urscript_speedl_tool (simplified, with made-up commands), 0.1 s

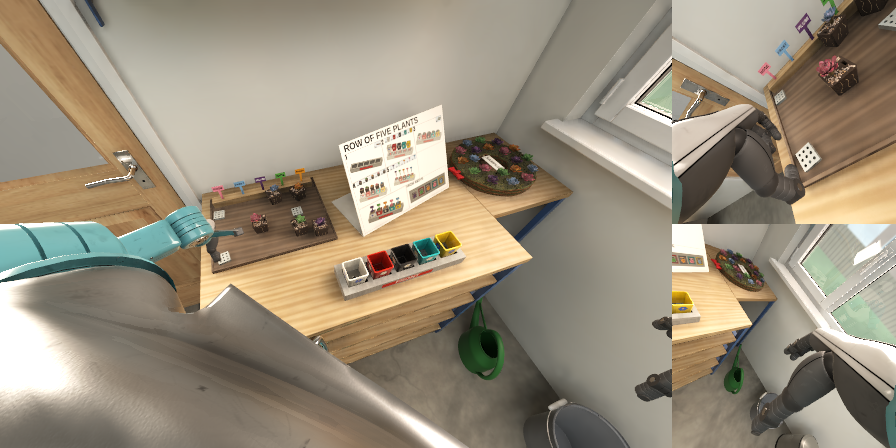R 429 361 61, 0 100 0, 77 0 64, 96, tips 15 -12 123, 21 106 124, 4 106 125. L -344 590 373, -6 99 -12, 48 -8 -88, 29, tips 16 -17 107, 16 -77 108, 6 -44 74. Base. Head 32 52. Camera 655, 0 78 62, 100 0 0

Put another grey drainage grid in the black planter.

right: speedl(in_tool([0.000, 0.000, 0.000, 0.00, 0.00, 0.00]), a=5)
right: rq_move(0)
right: set_thumb([0.000, 0.000, 0.000])
right: set_index([0.000, 0.000, 0.000])
right: set_middle([0.000, 0.000, 0.000])
left: speedl(in_tool([0.020, -0.012, 0.124, 0.03, 0.02, -0.05]), a=5)
left: rq_move(179)
left: set_thumb([0.000, 0.000, 0.000])
left: set_index([0.000, 0.000, 0.000])
left: set_middle([0.000, 0.000, 0.000])
set_base([0.000, 0.000, 0.00])
set_head([0.00, 0.00])
